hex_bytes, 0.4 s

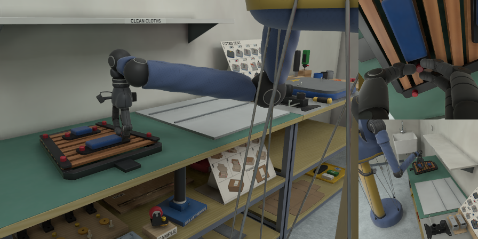R -195 388 1114, 0 100 0, -36 0 93, 6, tips 0 -16 158, 15 13 160, -15 13 160. Base. Camera 1199, 0 28 96, 100 0 0

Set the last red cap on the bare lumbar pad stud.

7F9805879800800800FB1800800800800800800800800800800800800
